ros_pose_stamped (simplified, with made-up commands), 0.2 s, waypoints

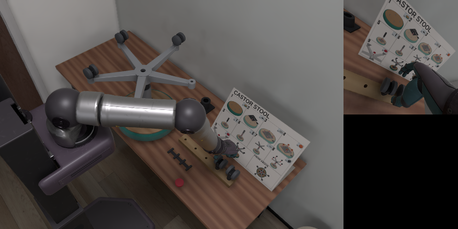R 578 -238 134, -1 0 -100, 99 -15 -1, 65, tips 15 7 124, 24 87 126, 7 87 126, -10 40 66, -21 39 59. Base. Camera -88 -613 1307, 43 47 -77, 75 -67 1
pose: {position: {x: 0.5784, y: -0.2378, z: 0.1336}, orientation: {x: -0.758, y: -0.653, z: 0.002, w: 0.003}}
gripper: {position: 0.0654}
thumb: {thumb_x: 0.0149, thumb_y: 0.0066, thumb_z: 0.1243}
index: {index_x: 0.0242, index_y: 0.0872, index_z: 0.1256}
middle: {middle_x: 0.0067, middle_y: 0.0868, middle_z: 0.1255}
ring: {ring_x: -0.0097, ring_y: 0.0401, ring_z: 0.0661}
little: {little_x: -0.0215, little_y: 0.0394, little_z: 0.0592}
base: {forward: 0.0000, left: 0.0000, turn_left: 0.000}

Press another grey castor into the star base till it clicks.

pose: {position: {x: 0.5806, y: -0.2388, z: 0.1111}, orientation: {x: -0.763, y: -0.647, z: 0.000, w: -0.002}}
gripper: {position: 0.0657}
thumb: {thumb_x: 0.0147, thumb_y: 0.0053, thumb_z: 0.1243}
index: {index_x: 0.0237, index_y: 0.0878, index_z: 0.1248}
middle: {middle_x: 0.0067, middle_y: 0.0866, middle_z: 0.1255}
ring: {ring_x: -0.0098, ring_y: 0.0409, ring_z: 0.0659}
little: {little_x: -0.0213, little_y: 0.0394, little_z: 0.0593}
base: {forward: -0.0001, left: 0.0001, turn_left: 0.001}
